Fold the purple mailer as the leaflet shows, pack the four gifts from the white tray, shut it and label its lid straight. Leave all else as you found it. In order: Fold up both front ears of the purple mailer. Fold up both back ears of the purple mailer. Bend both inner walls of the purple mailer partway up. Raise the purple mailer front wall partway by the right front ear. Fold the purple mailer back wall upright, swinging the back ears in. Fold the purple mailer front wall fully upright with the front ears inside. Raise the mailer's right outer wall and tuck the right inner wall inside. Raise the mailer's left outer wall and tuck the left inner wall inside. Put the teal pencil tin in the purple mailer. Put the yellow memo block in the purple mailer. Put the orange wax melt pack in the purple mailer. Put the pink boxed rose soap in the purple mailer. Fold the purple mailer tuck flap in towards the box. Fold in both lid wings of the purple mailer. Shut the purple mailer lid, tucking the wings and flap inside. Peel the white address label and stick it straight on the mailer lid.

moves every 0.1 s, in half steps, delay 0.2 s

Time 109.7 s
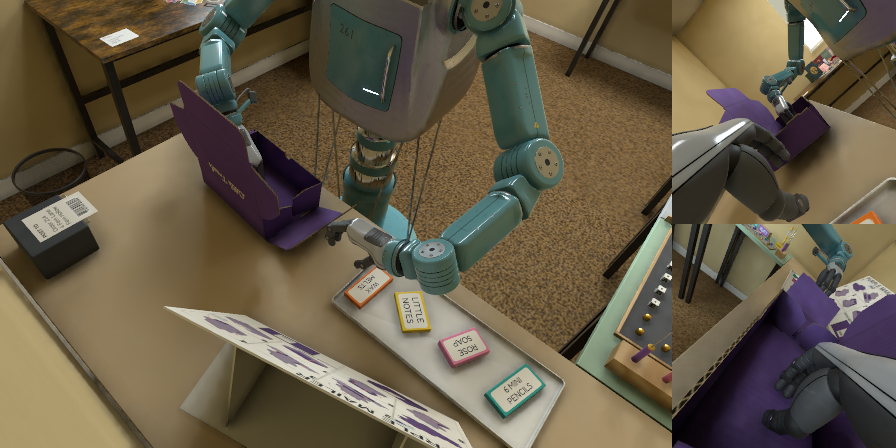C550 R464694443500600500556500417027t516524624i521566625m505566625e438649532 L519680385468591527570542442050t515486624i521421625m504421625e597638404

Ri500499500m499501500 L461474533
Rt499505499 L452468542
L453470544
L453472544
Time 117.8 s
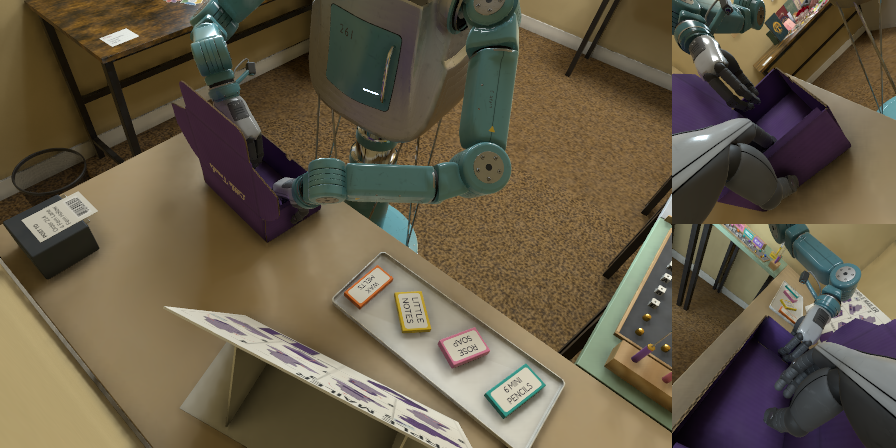C550 R464676444500600499556499417026t515526624i521567626m504567625e434644531 L489690413499600500573501432005t515462621i521443623m505441622e575641404

L500504500
Li499516494
Lt503478491i499517494m500506498
R500490498 L500510502
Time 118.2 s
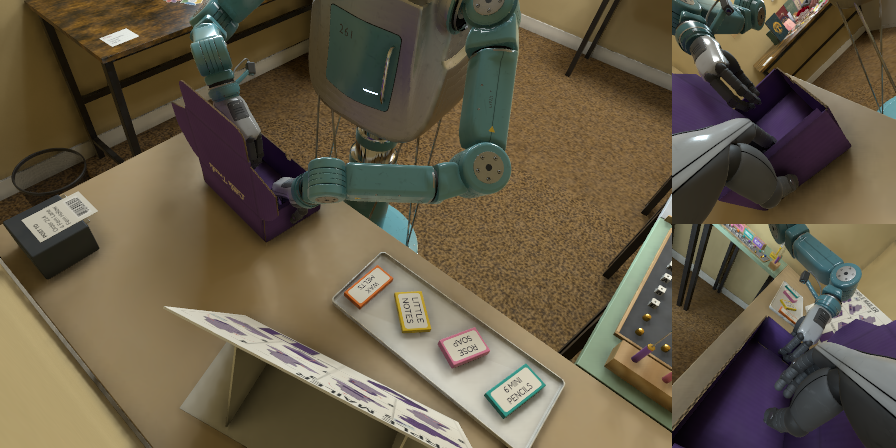C550 R464676444500600499556499417026t515526624i521567626m504567625e434644531 L489690413499600500573501432004t515461622i521443624m505441623e575641404

R501476496 L503520504500500498500
R522464486493496495500 L503522504
R549462476486490488500
R572472468479486481500
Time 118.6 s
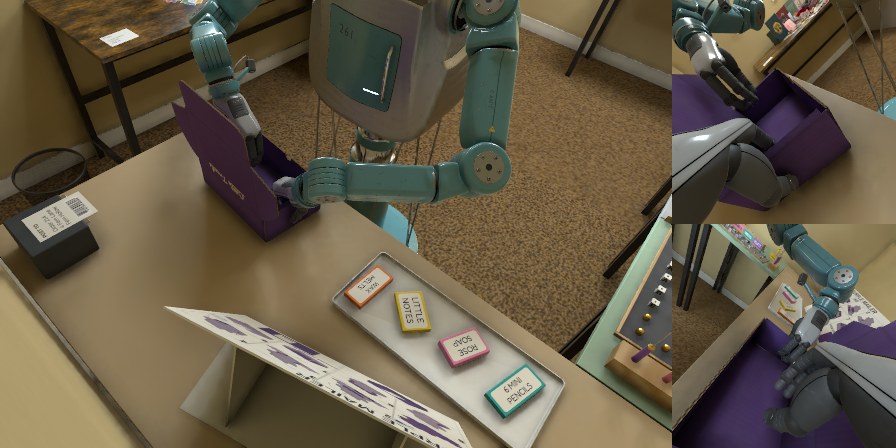C550 R464674444500600499556499417026t515526624i521567626m504567625e433643530 L489690414499600500573501432004t515461622i520444624m505442623e575641404

R583486462474486478500
R586498459474486478500
R586504459474486478500
R569520466479488483500
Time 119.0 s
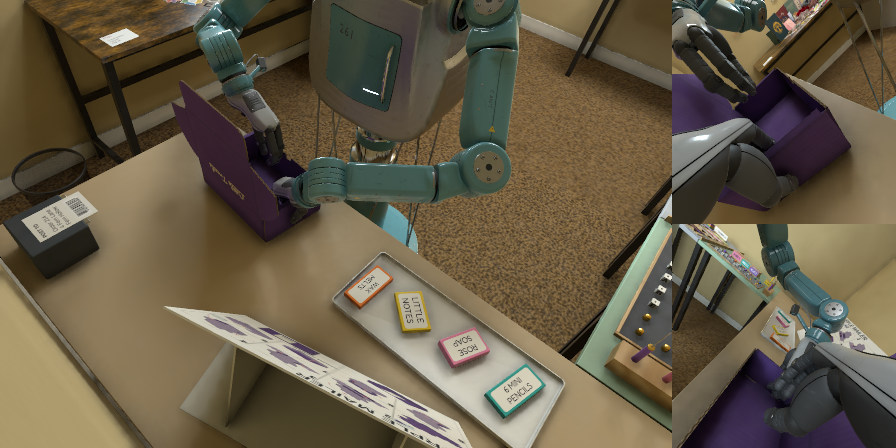C550 R478667437512598486562481424026t515526624i521567626m504567625e437647526 L489690414499600500573501432003t514462622i519444624m505442623e575641404

R543538477488494490500
R520536487495498497500
hold
hold
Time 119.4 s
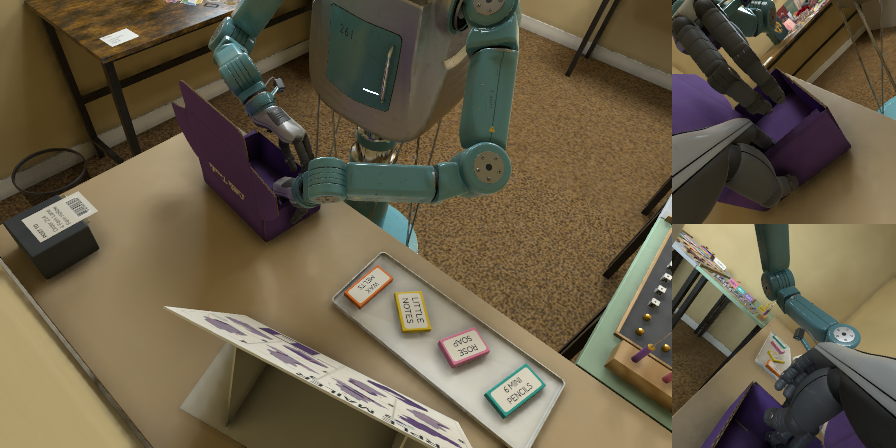C550 R493671430525593474564463433026t515526624i521567626m504568625e446653523 L489690414499600500573501432003t514462622i519444624m505442623e575641404

hold
hold
R497508494500502498500
R498512490
R500514490500502500500
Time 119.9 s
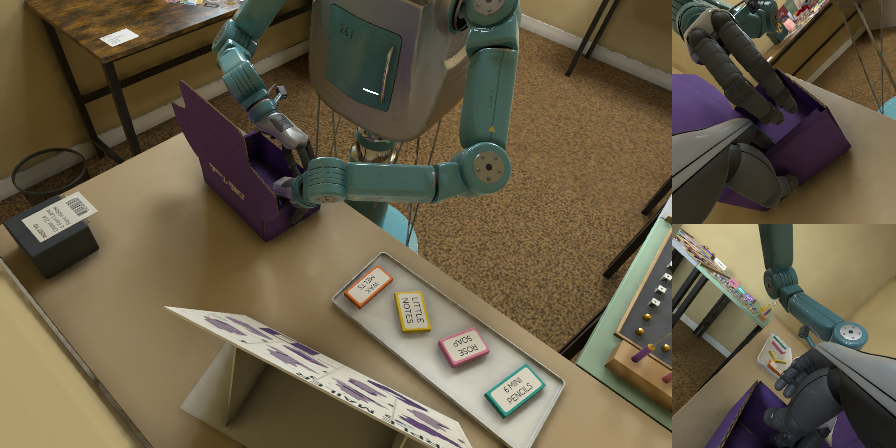C550 R494673429525593473565463433026t515526624i521567626m504568625e447654523 L489690414499600500573501432003t514462622i519444624m505442623e575641404

R501514492500502500500
R499514496
R498512498
R498514498
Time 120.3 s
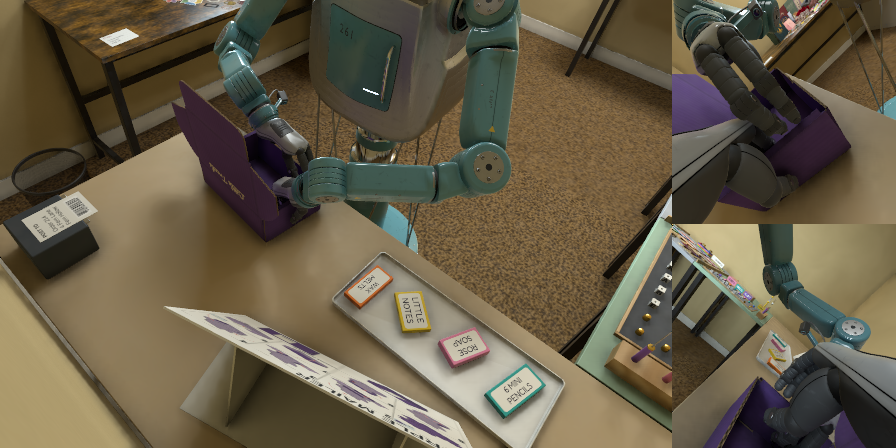C550 R494676428526593473563462432026t515526624i521567626m504568625e448655523 L489690414499600500573501432003t514462622i519444624m505442623e575641404

R498518498
R498522500i500501500
R498526500m501501501
R498530498
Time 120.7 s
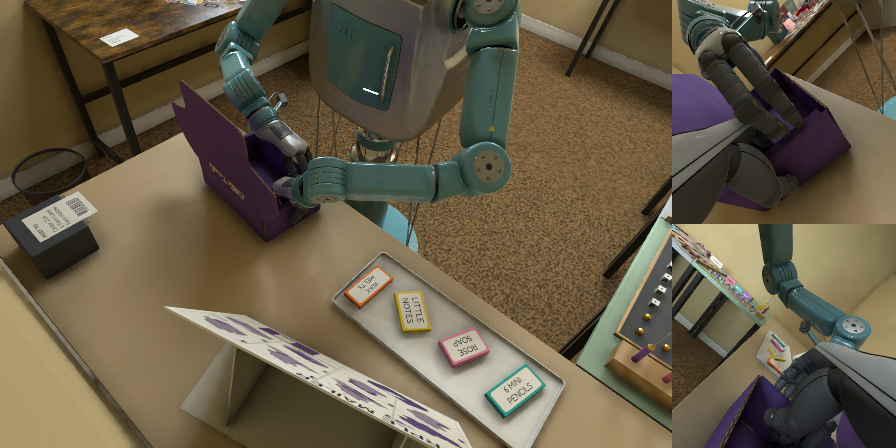C550 R494676427526592471563461433025t515526624i521567626m504567625e448655523 L489690414499600500573501432004t514462622i519444624m504442623e575641404

R500534498
R500540500
R498542500i500499500
R498542500
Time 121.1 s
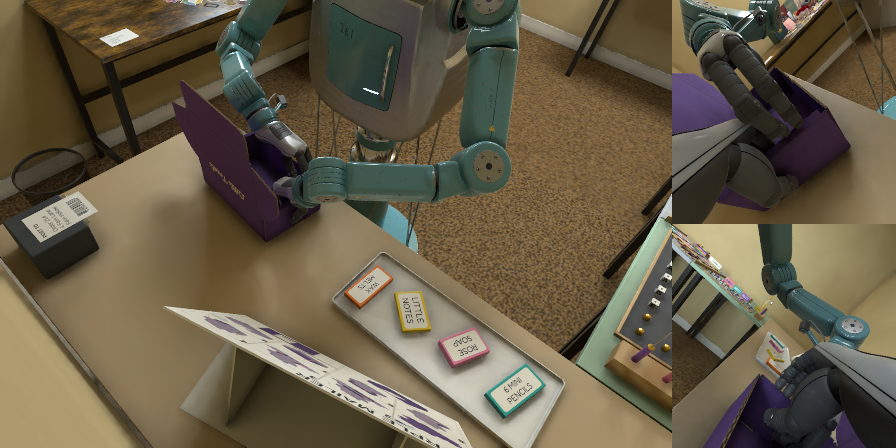C550 R494677427527591470562459433027t515526624i521568625m504568625e449655524 L489690414499600500573501432004t514462622i519444624m504442623e575641404

Ri500496500m500499501 L501520504
Ri499491499m500499500
Ri499487499
Ri499484498
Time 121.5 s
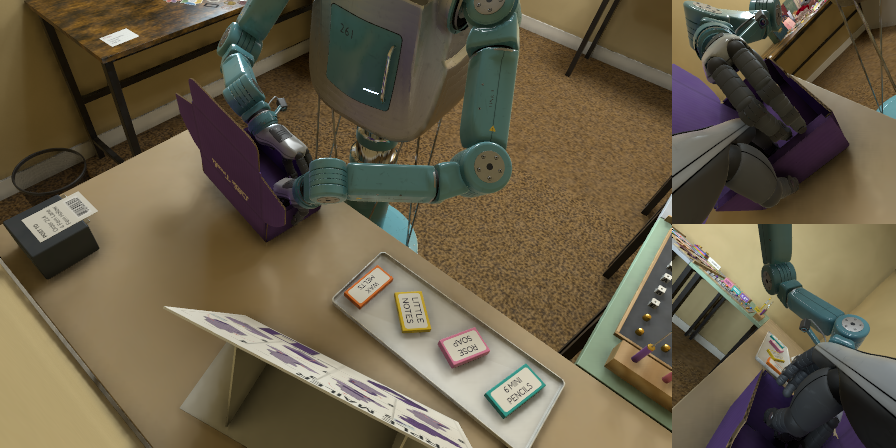C550 R495678427528591469562458433031t515526624i522577626m505568626e449656524 L489690413499600500574500432004t514463623i519445624m505443623e575641404

Ri499482497
Ri499480497 L498502498500500500500
Ri500478496
Ri500477496
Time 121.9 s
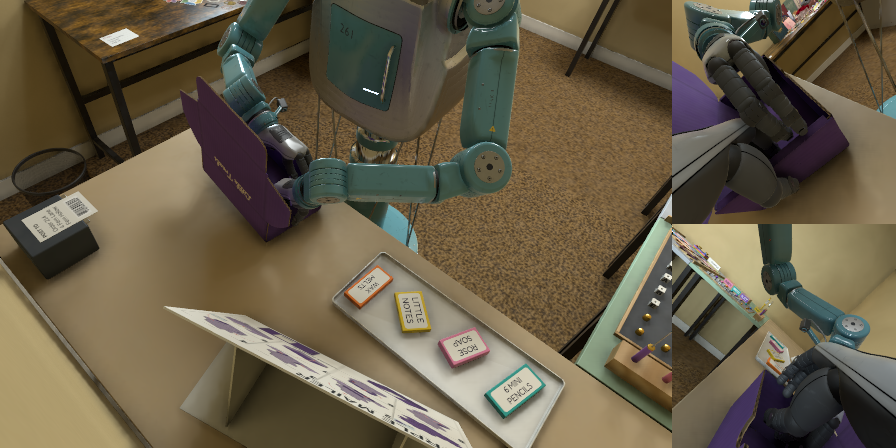C550 R495678427529591469562458433031t515526624i521577626m505568626e449656524 L489690413499600500574500432004t514464623i519446624m505444622e575641404

Ri499477495 L498504498
Ri499477495 L500502498
Ri499478495
Ri499479495m499500500
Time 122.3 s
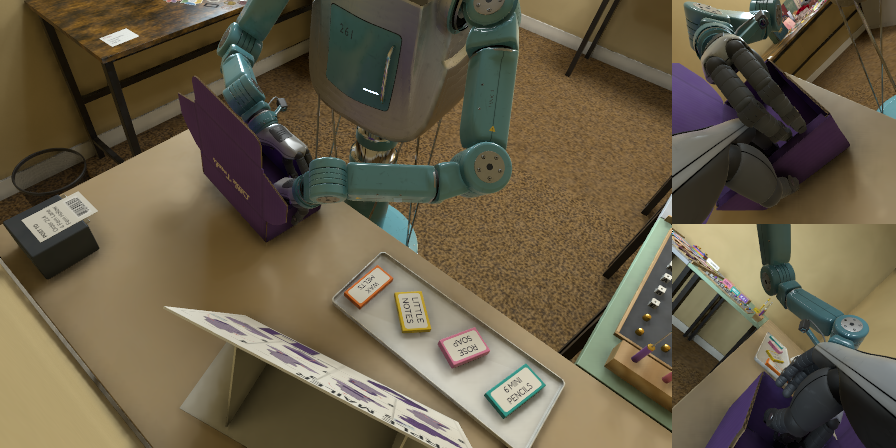C550 R495678427529591469561458433029t515526624i522572626m505568626e449656524 L489690413499600500574500432004t514463623i519445624m505443623e575641404

Ri499480494m499501500
Ri499481494 L500502498
Lt504478490i501517492m500506497
Rm500504501
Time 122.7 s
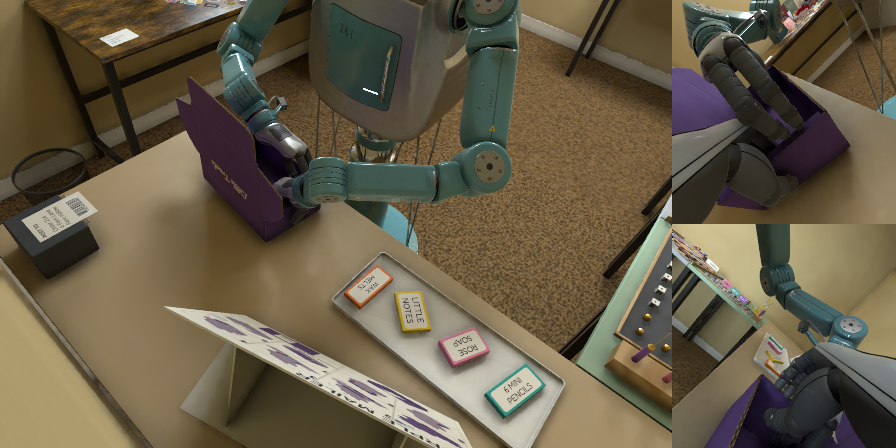C550 R495677427529590469561457434025t515526625i521567625m504566625e449656524 L489690413499600500574500432004t514462623i519444625m505442623e575641404

Ri498484496m500505502
Ri498485496m500506502
Rm500507502
R495542505i499486497 Lt501487495i497511495m500504498
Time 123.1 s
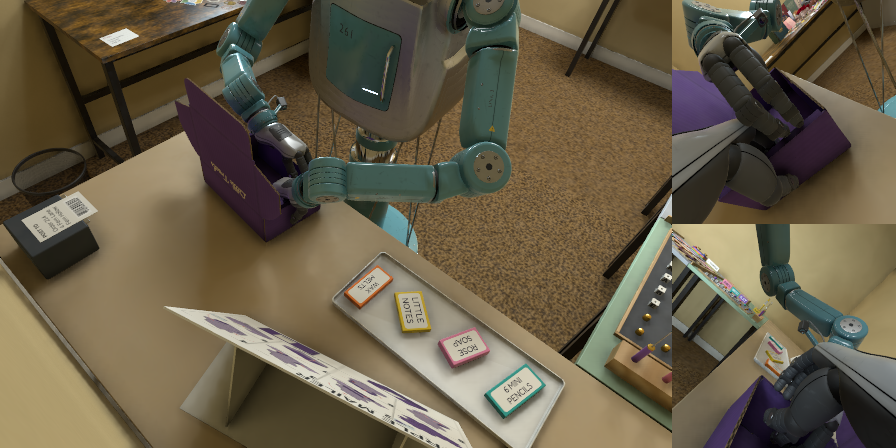C550 R495677427529591469561458433023t515526625i522565624m504564624e449656524 L489690413499600499574501432004t515461623i524444625m504441624e575641404

R491538508m500507503 Lt500498499i499502499m500501499
R489532508i500487497m500507503 Lt500501500i500499500m500499500
R489520508m500506502 Lt500501500i500499500m500499500
R491504508 Lt500502500i500499500m500498500
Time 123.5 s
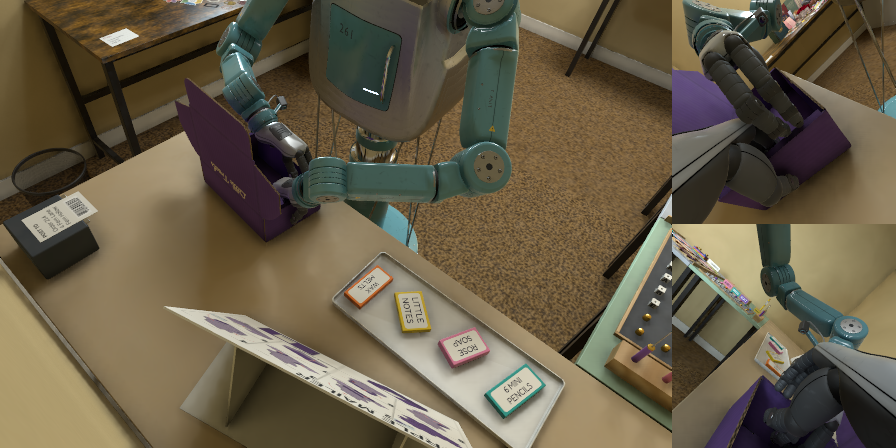C550 R495677427529591469562458434025t515526625i520566626m504567625e449656524 L489690413499600499574501432005t515462623i524443625m504441624e575641404

R493478505 Lt501503500i500498500m500498500
R491450508505502505500i500492497m500501500 L500492500500500498500t500509501i500492500m500492501
R482434515505504505500i500509502m500496499 L501470504502502498500t500515501i499485500m500486501
R464438526509508507500i500513503 L501450504t500514501i498487500m500488501
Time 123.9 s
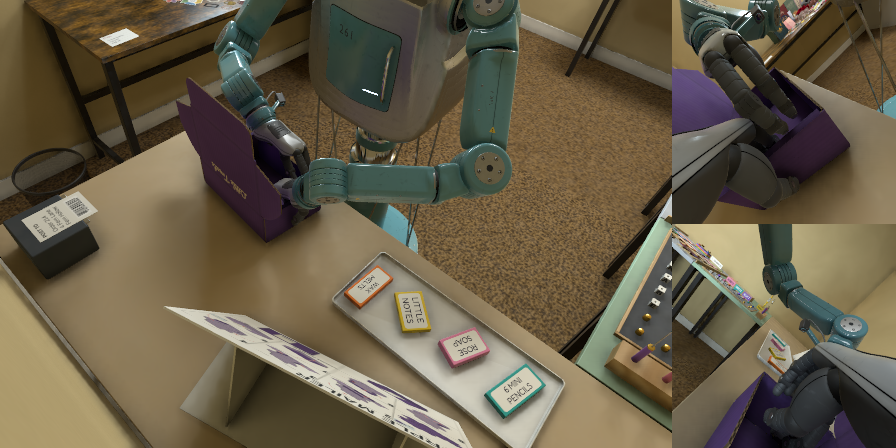C550 R493675429527592472563461432022t515526624i521554623m504572626e447655525 L489690413499600500574500432010t515464623i525440625m504438624e576641404

R444448542514514510500i500511503m500496499 L500436502i497492500m500494500
R432458554516518513500 L500428500500498500500m500499500
R424464557518518513500 L506426497500496500500
R422474558516514512500 L520430487500492500500t500501500
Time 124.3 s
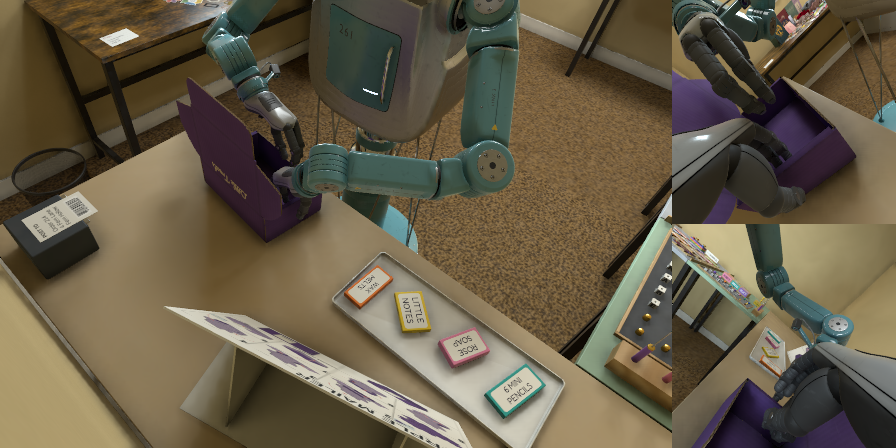C550 R486663434520595476560469426025t515526625i521565625m504568626e440649526 L490681414500600500573500432038t515479624i523426625m504425625e575638402

R418488558514510510500 L542440471500484500500
R416500559512506508500 L560452458500476500500
R415510559511504506500 L573462449502470498500
R415516559511502504500 L578468444502468498500
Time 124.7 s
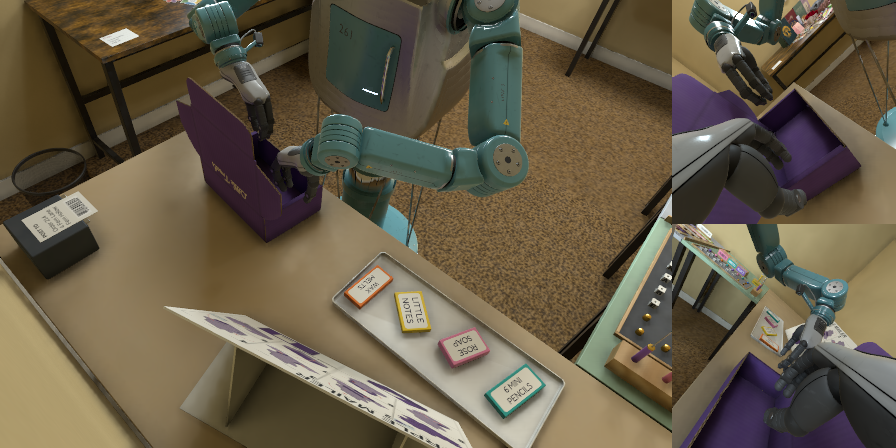C550 R469657447509598485554483417026t515526625i521567626m504568625e431642536 L494666411500600500577500437039t515480624i522426625m504425625e580632398

R414518557509502505500 L578472444500468500500
R414518557509502505500 L567478452500472500500
R414518557509502507500 L538488475500484500500
R414518557509502507500
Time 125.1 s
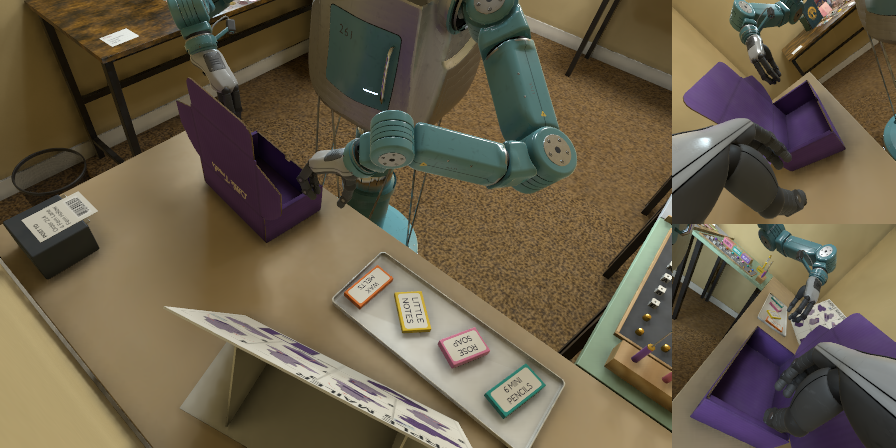C550 R451660460505600492552490415026t515526625i521567626m504568625e426636550 L510659399500600500590500456040t515480624i522426625m504426625e598626398

R414520557509502505500
R427516547507500505500
R460508527505500503500
R487502508 L500500498
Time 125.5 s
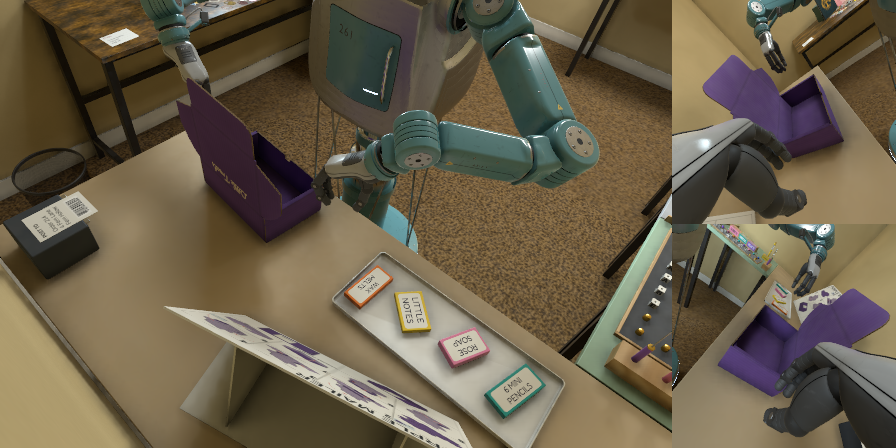C550 R432663472502600498551497414026t515526625i521567626m504568625e425630561 L514657396500600500593500462040t515480624i522426625m504426625e604624398

hold
hold
hold
hold
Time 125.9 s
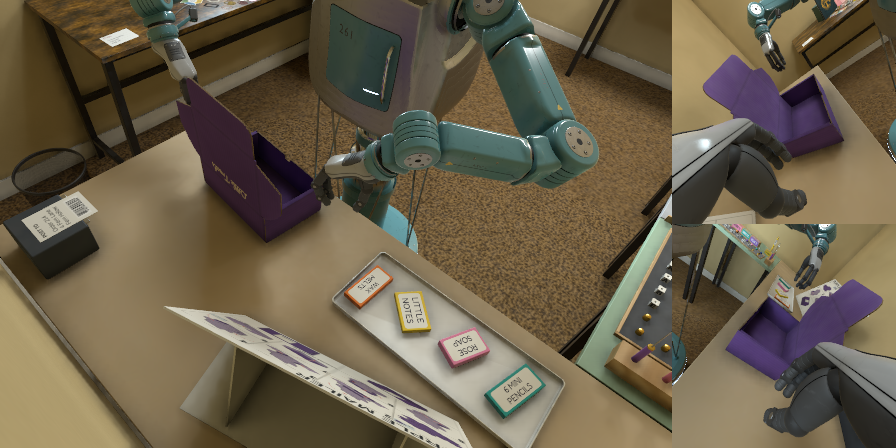C550 R427664476500600500551500414026t515526625i521567626m504568625e425628563 L514657396500600500593500462040t515480624i522426625m504426625e604624398

hold
R502500500 L502502502
hold
L500500502
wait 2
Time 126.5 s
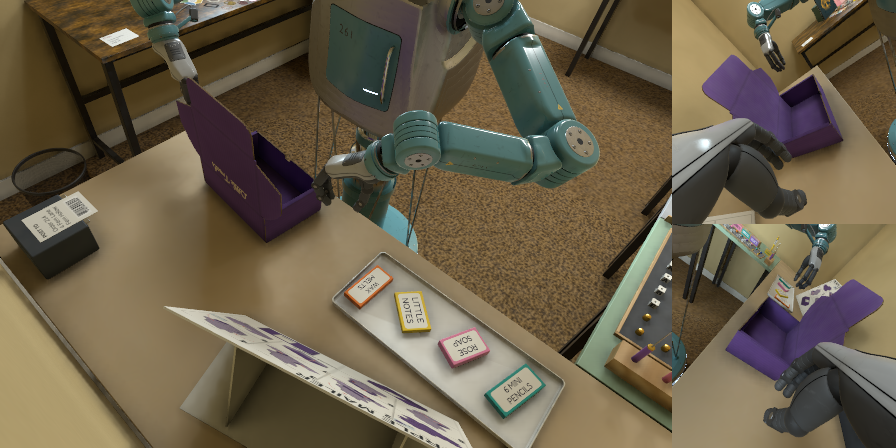C550 R427664475500600500551500414026t515526625i521567626m504568625e425629563 L515657396500600500593500462040t515480624i522426625m504426625e604624398

hold
R498500502
R497500505 B501502500
R497500507 B501504500
R495502509 B502505500
R494500513 B502506500
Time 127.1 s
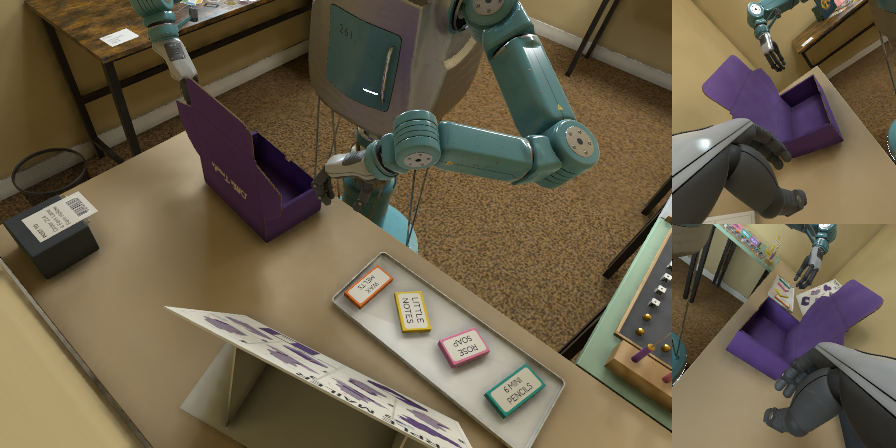C550 R427664476500600500551500414026t515526625i521567626m504568625e425628563 L515657396500600500593500462040t515480624i522426625m504426625e604624398

R490500516 B503507500
R490500516 B503509500
R491500518 B503510500
R489500520 B504511500
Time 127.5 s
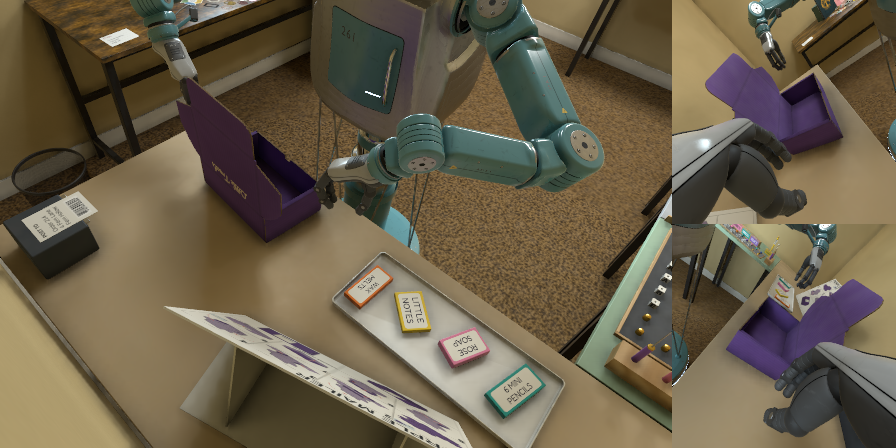C550 R427664476500600500551500414026t515526625i521567626m504568625e426627563 L516657394500600500593500462040t515480624i522426625m504426625e605624396

R488500524 B504512500
R486502525 B505513500
R486500527 B505514500
R485500529 B505514500
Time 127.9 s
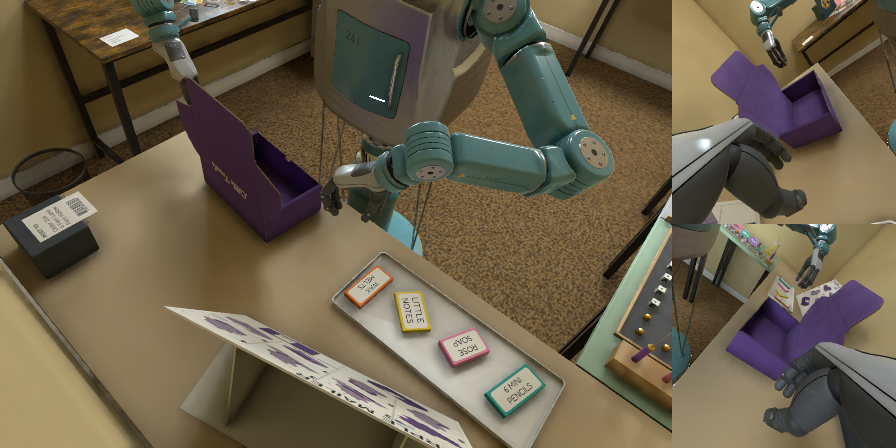C550 R427664476500600500551500414026t515526625i521567626m504568625e429625563 L519657389500600500593500462040t515480624i522426625m504426625e608624391

R485500529 B505515500
R483500529 B505515501
R485500529 B505515501
R485500529 B505515500
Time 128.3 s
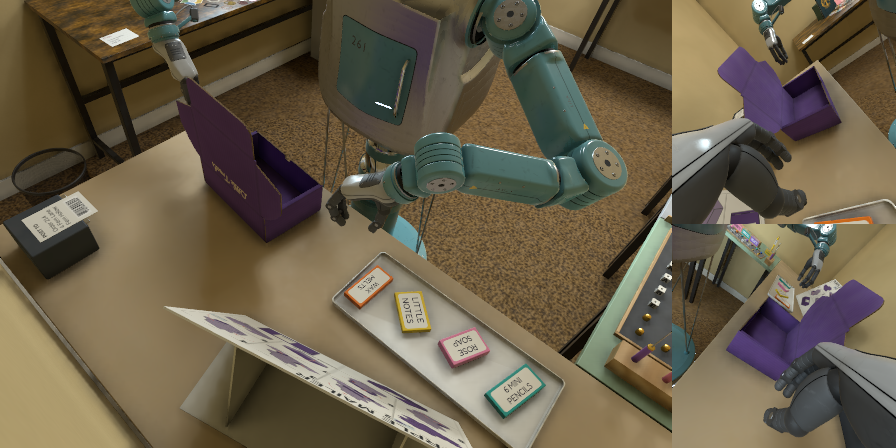C550 R427664476500600500551500414026t515526625i521567626m504568625e433621562 L522657384500600500593500462040t515480624i522426625m504426625e611624385

R483500531 L500500500 B506515500
R485500529 B506515500
R484502527 B505515500
R484502527 B505514500
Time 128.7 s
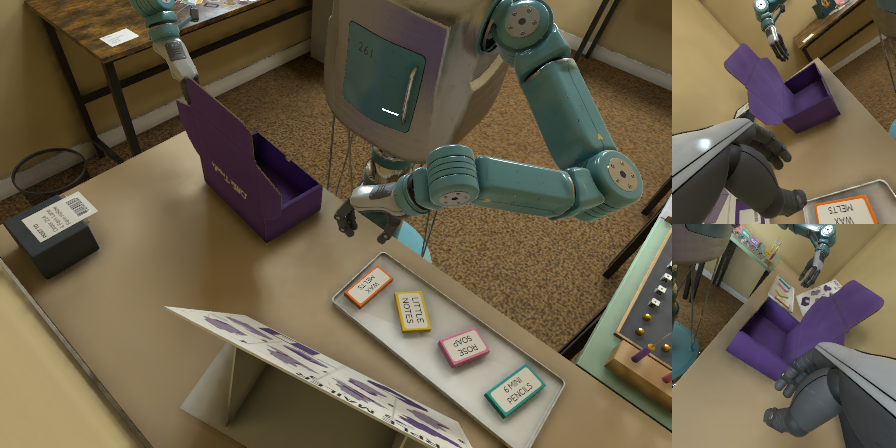C550 R427664476500600500551500414026t515526625i521567626m504568625e437617561 L526657377500600500593500462040t515480624i522426625m504426625e615624379

R486500527 B505513500
R486500525 B504513500
R488500522 B504512500
R491498522 B504510500
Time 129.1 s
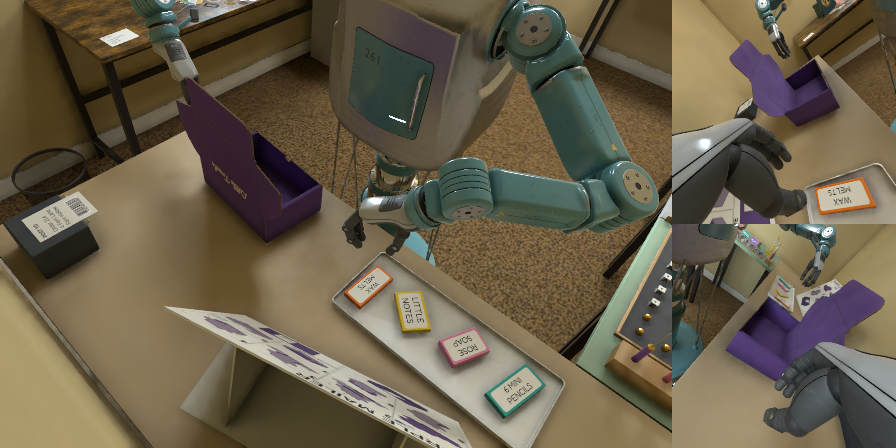C550 R427665475500600500551500414026t515526625i521567626m504568625e442612559 L529657371500600500593500462040t515480624i522426625m504426625e618624373

R491500520 B503509500
R488502516 B502508500
R492500513 B502507500
R494500511 B502506500
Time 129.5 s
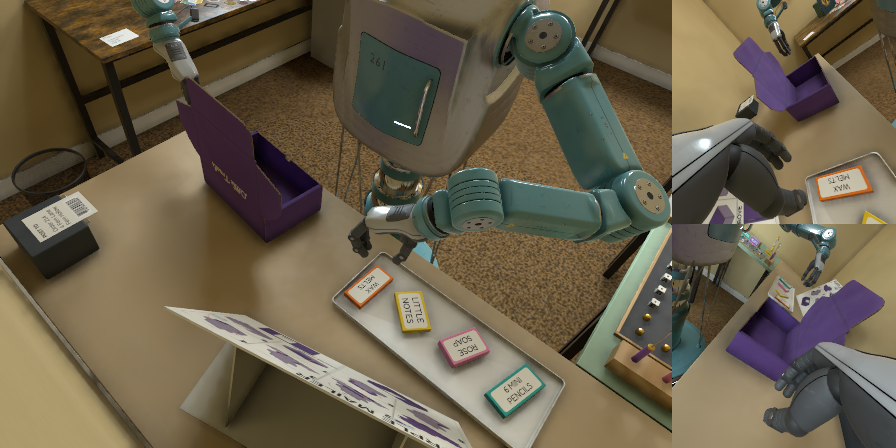C550 R428665475500600500551500414026t515526625i521567626m504568625e445608557 L531657367500600500593500462040t515480624i522426625m504426625e621624369

R495500509 B502504500
B501503500
R498500502
hold
